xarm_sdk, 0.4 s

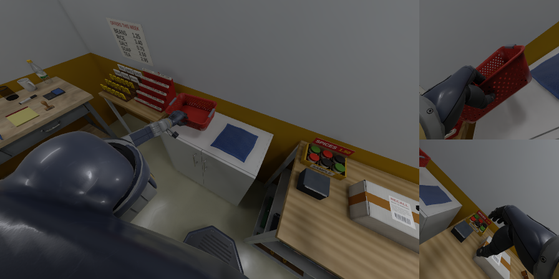R 382 -378 399, 35 13 -93, 87 32 37, 84, tips 15 -3 125, 21 96 125, 4 96 125, -13 96 121, -27 96 107. L 563 489 161, 57 -4 -82, -82 5 -57, 0, tips 15 -36 124, 20 -51 125, 5 -50 123, -12 -48 121, -28 -87 110. Base. Head 31 52. Camera 99 44 780, 53 31 -79, 51 -86 0
right.set_servo_cartesian([381.9, -377.9, 399.3, 158.0, 0.1, 109.9])
right.set_gripper_position(741)
right.move_thumb(14.8, -2.6, 124.8)
right.move_index(20.9, 96.1, 125.4)
right.move_middle(3.8, 96.0, 125.2)
right.move_ring(-12.8, 96.4, 121.2)
right.move_little(-27.3, 95.8, 106.6)
left.set_servo_cartesian([562.8, 489.4, 160.9, -145.2, -0.2, -93.4])
left.set_gripper_position(0)
left.move_thumb(15.0, -36.4, 123.5)
left.move_index(19.8, -50.8, 124.6)
left.move_middle(4.7, -50.5, 122.9)
left.move_ring(-12.3, -47.7, 120.9)
left.move_little(-28.1, -87.0, 109.9)
base.move(0.0, 0.0, 0.0)
head.move(30.8, 51.8)

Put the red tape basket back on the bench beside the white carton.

right.set_servo_cartesian([380.9, -380.2, 398.9, 158.0, 0.0, 109.9])
right.set_gripper_position(739)
right.move_thumb(14.9, -2.6, 124.8)
right.move_index(20.8, 95.4, 125.4)
right.move_middle(3.9, 96.2, 125.2)
right.move_ring(-12.8, 96.2, 121.2)
right.move_little(-27.9, 96.6, 106.3)
left.set_servo_cartesian([562.0, 487.5, 162.3, -144.9, -0.1, -93.3])
left.move_thumb(15.7, -52.8, 117.5)
left.move_index(19.8, -41.8, 120.9)
left.move_middle(4.3, -49.4, 122.3)
left.move_ring(-11.9, -45.6, 119.7)
left.move_little(-27.9, -89.9, 108.7)
base.move(-16.7, -52.6, 0.0)
